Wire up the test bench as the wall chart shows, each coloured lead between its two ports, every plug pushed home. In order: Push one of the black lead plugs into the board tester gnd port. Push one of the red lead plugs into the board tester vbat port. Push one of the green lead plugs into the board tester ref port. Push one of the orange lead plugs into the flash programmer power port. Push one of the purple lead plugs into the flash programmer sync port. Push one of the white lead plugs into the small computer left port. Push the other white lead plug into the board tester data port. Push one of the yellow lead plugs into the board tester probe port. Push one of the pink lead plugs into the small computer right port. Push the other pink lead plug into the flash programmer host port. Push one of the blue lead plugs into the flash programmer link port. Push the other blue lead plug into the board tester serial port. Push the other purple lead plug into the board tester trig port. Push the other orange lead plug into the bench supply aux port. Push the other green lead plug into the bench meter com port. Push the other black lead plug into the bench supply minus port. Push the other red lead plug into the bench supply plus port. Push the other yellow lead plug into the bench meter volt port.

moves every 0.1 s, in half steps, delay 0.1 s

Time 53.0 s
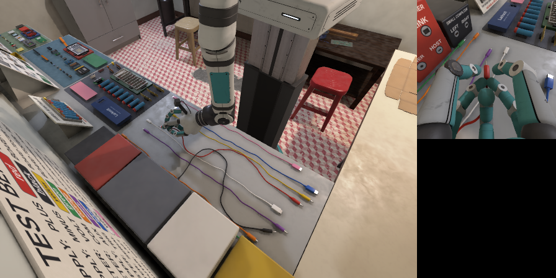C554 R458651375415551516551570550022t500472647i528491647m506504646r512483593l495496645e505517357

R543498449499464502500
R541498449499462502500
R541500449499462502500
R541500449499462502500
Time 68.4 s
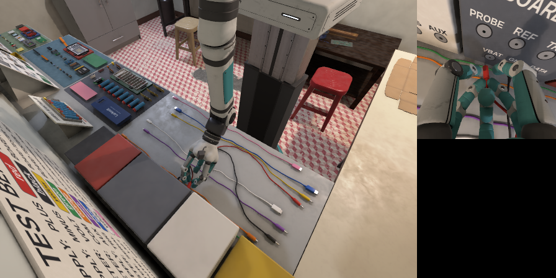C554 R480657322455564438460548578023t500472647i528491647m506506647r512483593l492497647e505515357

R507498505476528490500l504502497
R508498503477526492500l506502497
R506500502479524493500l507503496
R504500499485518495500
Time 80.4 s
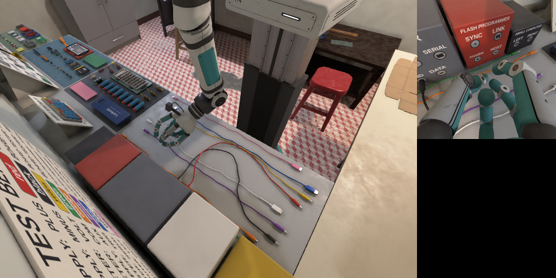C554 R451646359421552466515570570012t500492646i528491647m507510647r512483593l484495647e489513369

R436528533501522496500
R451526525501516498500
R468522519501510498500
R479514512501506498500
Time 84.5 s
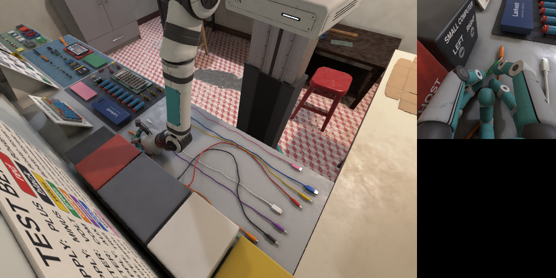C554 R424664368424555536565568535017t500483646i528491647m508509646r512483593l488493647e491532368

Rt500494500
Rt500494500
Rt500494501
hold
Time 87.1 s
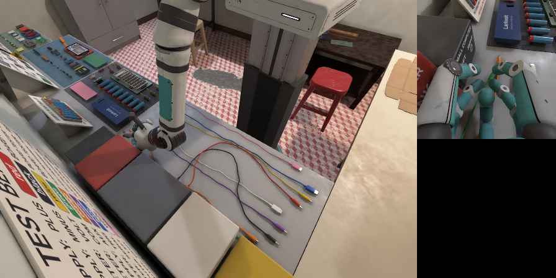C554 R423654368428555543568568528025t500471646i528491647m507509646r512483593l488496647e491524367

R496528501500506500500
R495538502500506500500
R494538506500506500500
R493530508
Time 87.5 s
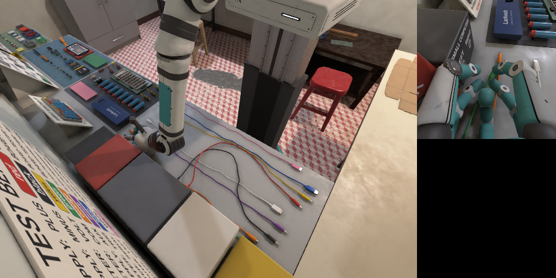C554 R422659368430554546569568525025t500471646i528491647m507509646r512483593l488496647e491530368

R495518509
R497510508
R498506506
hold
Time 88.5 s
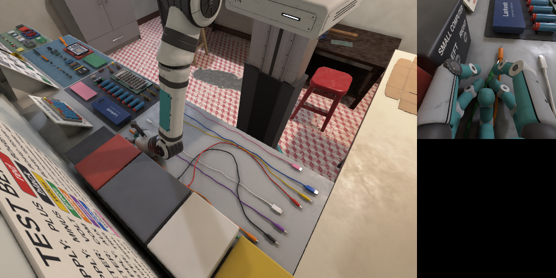C554 R420664369430554547569568524025t500471646i528491647m508508646r512483593l490496646e491536369

Rm496497499l502506500
Rl503506498
Rm497498498l504506497
Rl502506497
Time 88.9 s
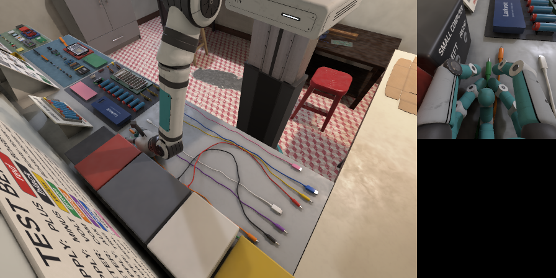C554 R420664369430554547569568524024t500471646i528491647m507507647r512483593l493498647e491536369

Rm496498498l501505498
Rm497498498l500505499
Rl499504499
R501500503
hold
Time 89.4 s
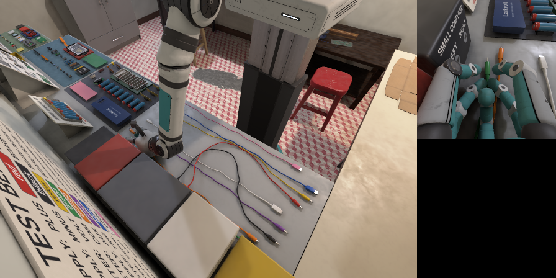C554 R420664369430554547569568524023t500471646i528491647m506507647r512483593l493498646e491536369

Rl500505498
Rl502505498
R501494503l503505497
R501488503l504505498
R501478503m498498499l504503498
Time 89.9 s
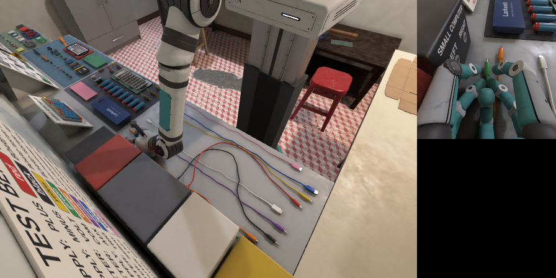C554 R421664369430554547569568524023t500471646i528491647m506507646r512483593l492498646e491536369

R499472502l503501499
R499474502l502500499
R501480503l502500499
R501490503l502500499
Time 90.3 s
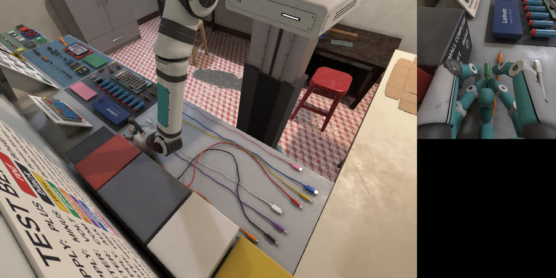C554 R420659369430554547569568524024t500471646i528491647m506507647r512483593l492498646e490531368

hold
hold
R501504503
R501510503
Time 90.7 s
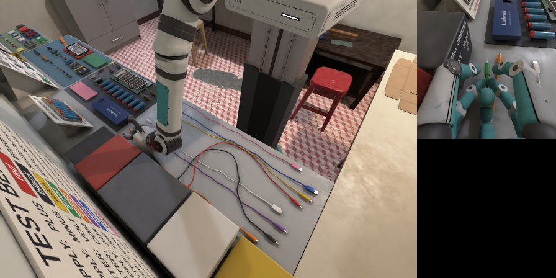C554 R421658369430554547569568524023t500471646i528491647m506507647r512483593l492498646e490530368

R499518502
R499522502
R501520504
R499514502
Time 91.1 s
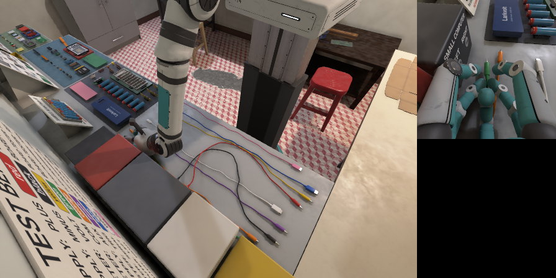C554 R421662369431554547569568525023t500471646i528491647m506507647r512483593l492498646e491534369

hold
hold
hold
hold
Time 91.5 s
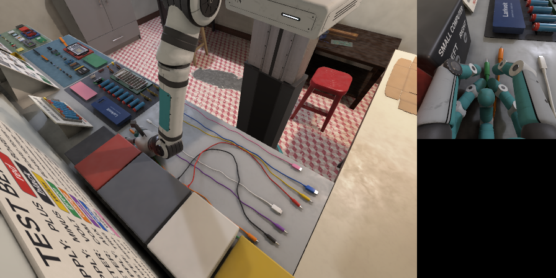C554 R420664369430554547569568524024t500471646i528491647m506507647r513482592l493497646e491536369

Rm501503500l497499500
hold
Rm501503500l497499500
hold
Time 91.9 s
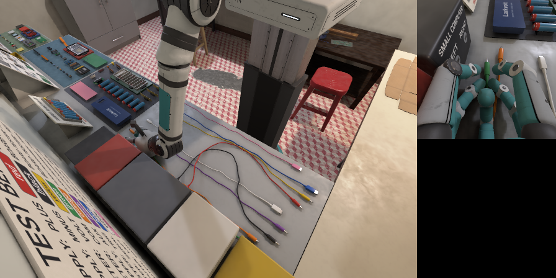C554 R420664369431555547570568524025t500471646i528491647m507508647r513482592l491497646e491536369

hold
R501500503m500501500l499500500
hold
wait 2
R499498504
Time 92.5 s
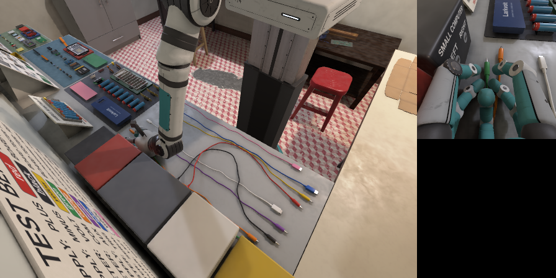C554 R420664369430555547570568524025t500471646i528491647m507509646r513482592l489496646e491536369

R498498506
R495498509
R490498511
R490498511
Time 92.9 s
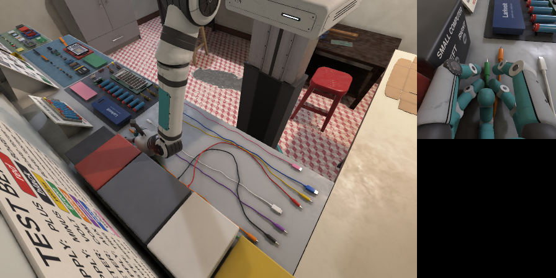C554 R420664370431555547570568524025t500471646i528491647m507509646r513482592l489496646e490536369

R493500508
R495502507
R496504505
hold
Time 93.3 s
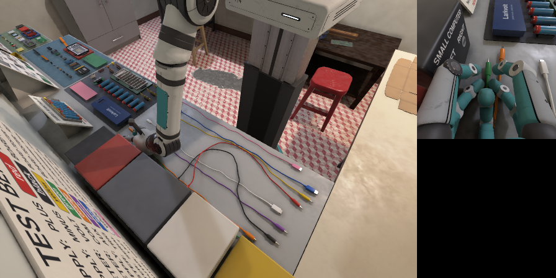C554 R418664371430555547569568524025t500471646i528491647m507509646r513482592l489496646e489536370

Rl499500501
hold
Rl498501501
Rm497498499l503503499
hold
Rl502504499
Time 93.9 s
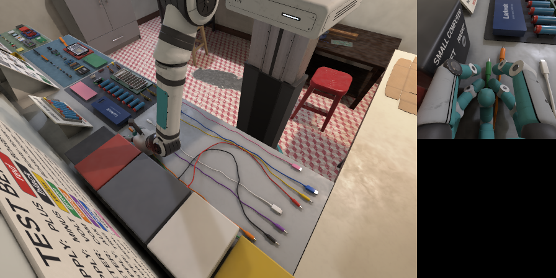C554 R418664371431555547570568524025t500471646i528491647m507508646r513482592l491497646e489536370

Rm497498499l503503499
hold
hold
Rl503503499
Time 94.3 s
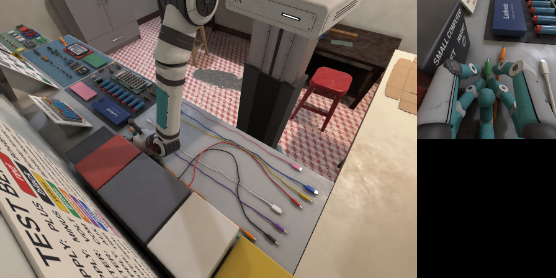C554 R418664371431555547570568524024t500471646i528491647m506507646r513482592l493498646e489536370

Rm498498499
hold
Rl504502498
R501502504
Rl505502497
hold
R501500504
R501496504l505501497
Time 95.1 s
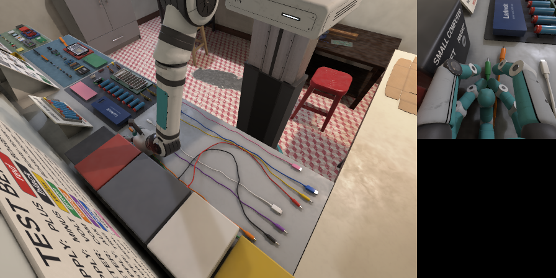C554 R418664371431555547570568524024t500471646i528491647m506507646r513482591l494498646e489536370

R501488504l503501498
R501478504l501500499
R499472502m497498499
R501474503
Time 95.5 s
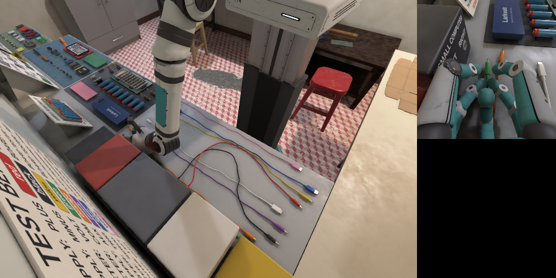C554 R418661371430555547570568524024t500471646i528491647m506507646r512483593l493498646e489534370

R499480502
Rl502501499
R499496502
hold
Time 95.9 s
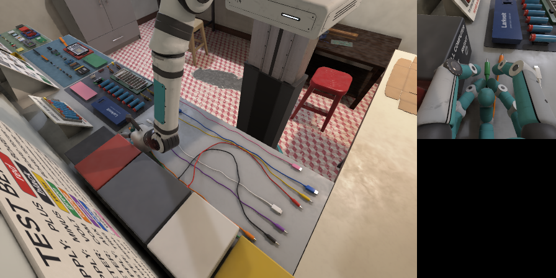C554 R418658371430554547569568524023t500471646i528491647m506506646r512483593l492497646e489530370

Rl502501499
hold
R501504503
R501510503
R501516503
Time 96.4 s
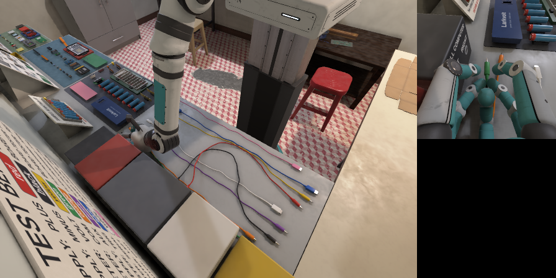C554 R418659371430554547569568524023t500471646i528491647m506506647r512483593l492497646e489530370

R499518502
R501518503
R499512502
R501506503
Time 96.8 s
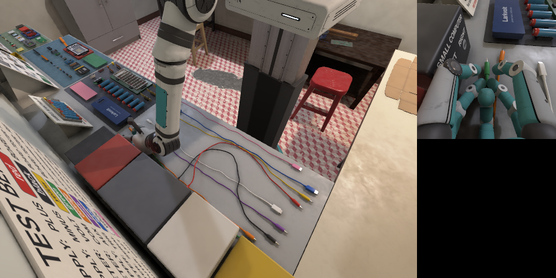C554 R418663371430554547569568524023t500471646i528491647m506506647r512483593l492497646e489534370

hold
hold
hold
Rm501503500l497499500
hold
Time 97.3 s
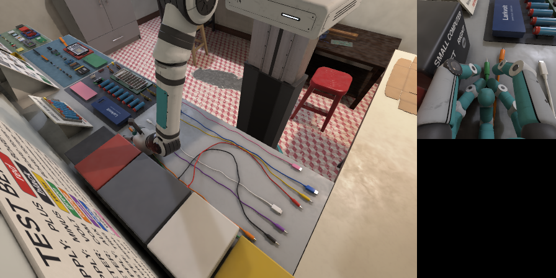C554 R418664371430554547569568524023t500471646i528491647m506506647r512483593l492497646e489535370

Rm501503500l497499500
Rm502503500l497499500
Rm502503500l497499500
hold
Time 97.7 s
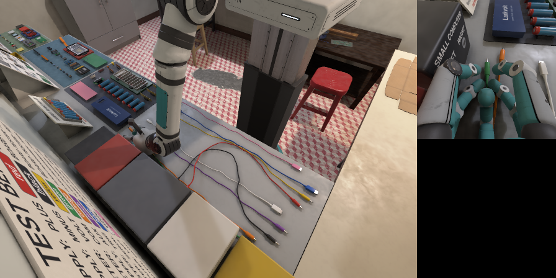C554 R418663371430554547569568524025t500471646i528491647m507510646r512483593l489496646e489535370

hold
Rl498500501
Rl497499501
Rl496499502
Rl496499502
hold
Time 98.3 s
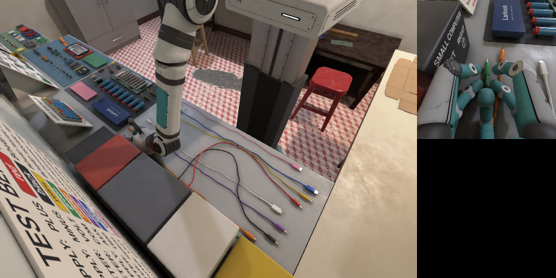C554 R418663371430554547569568524027t500471646i528491647m508511646r512483593l486496647e489535370

hold
R499496502l499499500
R499492502l500499499
R496492505
R494492506l501499499
R490496509l500498500
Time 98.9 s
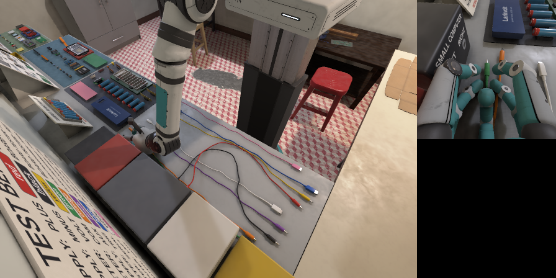C554 R418663371430554547569568525027t500471646i528491647m508511646r512483593l487496646e489534370

R490500509
R490506509l499497501
R494508506
R496508505
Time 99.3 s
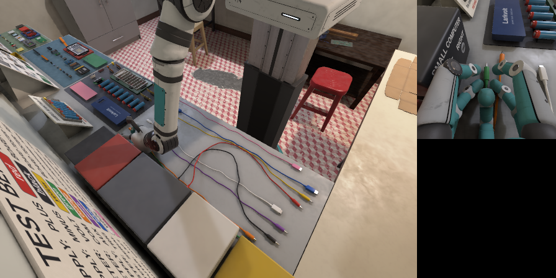C554 R416663373430554547569568525027t500471646i528491647m508511646r512483593l488495646e488535372

R497506503l498499501
Rl498501501
Rl497502502
Rl496503502
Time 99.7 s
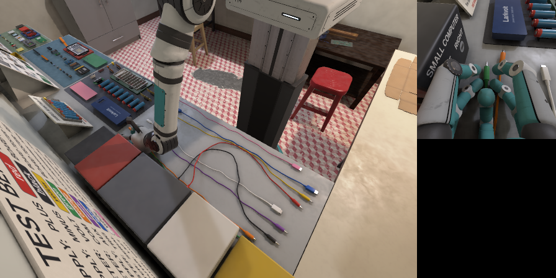C554 R416664373430555546569568525027t500471646i528491647m509510646r513482592l487494646e488536372

Rl495504502
Rl494504502
Rm497498500l497503501
Rl498502501
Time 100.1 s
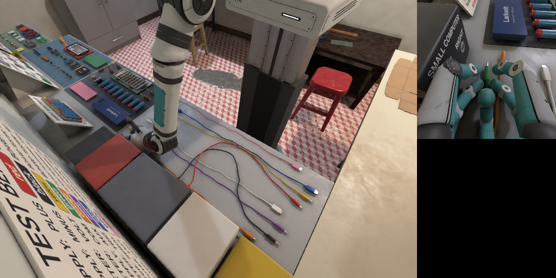C554 R416664373430555547569568525027t500471646i528491647m509510646r513482592l488496647e488536372

hold
Rm497498500
R501502504m497498500
Rm497498499
